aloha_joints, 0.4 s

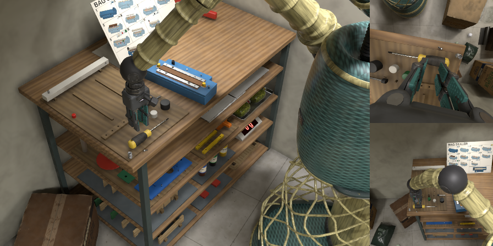R joints 142 -14 4 101 12 -40 51, 743 -72 104, -1 -1 -100, 75 67 -1, 29. Torso joints 578. Base. Camera 601 1130 1276, -1 -71 -70, -100 1 0
[2.478, -0.245, 0.078, 1.768, 0.216, -0.704, 0.890, 0.26, 0.578, 0.000, 0.000, 0.000]

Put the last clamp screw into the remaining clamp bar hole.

[2.419, -0.251, 0.107, 1.742, 0.189, -0.658, 0.831, 0.25, 0.578, 0.000, 0.000, 0.000]
